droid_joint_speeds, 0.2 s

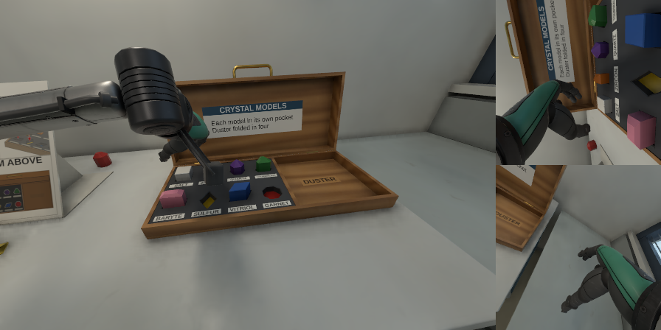R joints 115 81 -43 102 87 -100 18, 520 -418 190, 1 0 -100, 100 1 1, 96, tips 15 -12 123, 23 106 124, 6 106 125, -10 40 66, -21 39 60. L joints 141 49 -95 119 52 -93 25, 616 206 114, 33 69 -64, -91 41 -2, 56, tips 15 -11 124, 24 -83 125, 6 -82 125, -10 -40 66, -22 -39 59. Torso joints 46. Base. Head 6 5. Camera 292 10 269, 86 10 -51, 9 -99 -5

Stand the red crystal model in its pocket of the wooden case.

[0.02, -0.02, 0.01, -0.02, -0.01, -0.03, 0.00, 0.00, 0.000, 0.000, 0.000, 0.000, 0.000, 0.000, 0.000, 0.000, 0.000, 0.000, 0.000, 0.000, 0.000, 0.000, 0.000, 0.11, 0.55, -0.14, 0.14, -0.16, -0.23, -0.02, 0.41, 0.000, 0.000, 0.000, 0.000, 0.000, 0.000, 0.000, 0.000, 0.000, 0.000, 0.000, 0.000, 0.000, 0.000, 0.000, -0.005, 0.000, 0.000, 0.00, 0.00, 0.00]
